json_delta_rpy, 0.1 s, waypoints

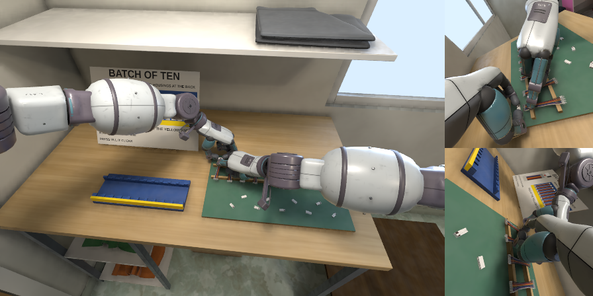R 676 -68 20, 42 -7 -90, 54 82 18, 0, tips 44 96 117, 39 141 146, 7 49 80. L 744 7 20, -5 0 -100, -12 99 1, 3, tips 25 -42 133, 27 -74 136, 9 -55 82. Base. Head 0 46. Camera 202 0 631, 70 0 -72, 0 -100 0

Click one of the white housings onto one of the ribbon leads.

{"right": {"position": {"x": -1.1, "y": -1.6, "z": -10.7}, "rotation": {"roll": -0.3, "pitch": 0.5, "yaw": -0.4}, "thumb": {"thumb_x": 0.0, "thumb_y": 0.2, "thumb_z": -0.2}, "index": {"index_x": 2.7, "index_y": -5.7, "index_z": 2.9}, "middle": {"middle_x": 0.0, "middle_y": 0.0, "middle_z": -0.1}}, "left": {"position": {"x": 1.0, "y": -0.7, "z": 0.2}, "rotation": {"roll": 0.1, "pitch": 0.5, "yaw": -0.4}, "grip": 0.01, "thumb": {"thumb_x": 0.2, "thumb_y": -3.4, "thumb_z": -1.1}, "index": {"index_x": 0.7, "index_y": 3.8, "index_z": -1.8}, "middle": {"middle_x": 0.0, "middle_y": 0.0, "middle_z": 0.1}}, "base": {"forward": 0.0, "left": 0.1, "turn_left": 0.0}, "head": {"pan": 0.2, "tilt": 0.1}}
